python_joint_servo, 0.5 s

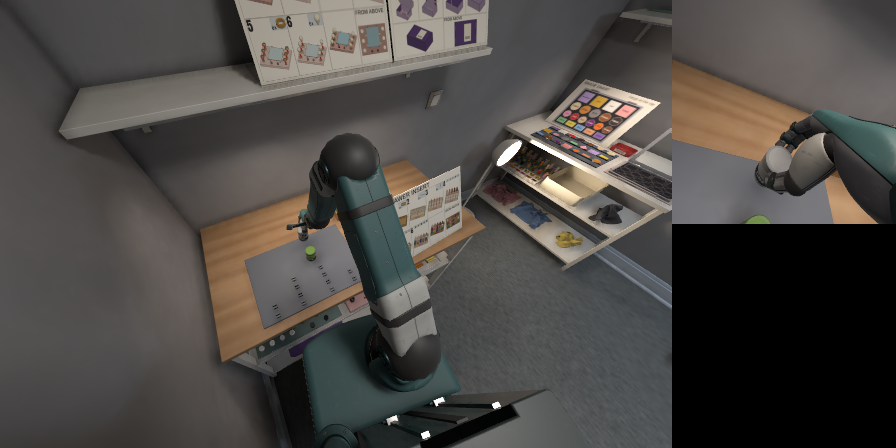R joints -11 40 117 -17 23, 590 131 119, 3 25 -97, 99 -13 0, 36, tips 15 20 124, 24 71 125, 7 71 125. Torso joints 713. Base. Head -16 51. Camera 13 152 859, 60 -17 -78, -27 -96 0
arm.servo_j([-0.193, 0.703, 2.049, -0.295, 0.403])
arm.gripper.move(0.036)
arm.move_thumb(0.015, 0.020, 0.124)
arm.move_index(0.024, 0.071, 0.125)
arm.move_middle(0.007, 0.071, 0.125)
torso.move(0.713)
base.move(0.000, 0.000, 0.000)
head.move(-0.278, 0.897)

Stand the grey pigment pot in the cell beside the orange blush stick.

arm.servo_j([0.023, 0.729, 1.929, -0.199, 0.396])
arm.gripper.move(0.021)
arm.move_thumb(0.016, 0.034, 0.122)
arm.move_index(0.023, 0.064, 0.124)
arm.move_middle(0.007, 0.065, 0.123)
